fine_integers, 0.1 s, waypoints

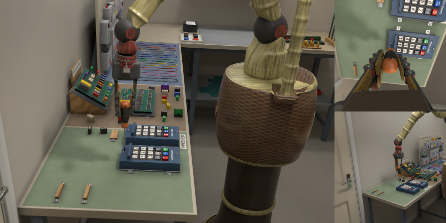R 536 307 221, 2 2 -100, -96 -26 -3, 31. Base. Camera 284 1449 797, 8 -89 -44, -99 -11 5
53650,30670,22061,-24711,18877,-63,3125,0,0,0

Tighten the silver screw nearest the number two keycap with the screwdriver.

53668,30707,22001,-28820,11718,81,2185,-26,47,-8
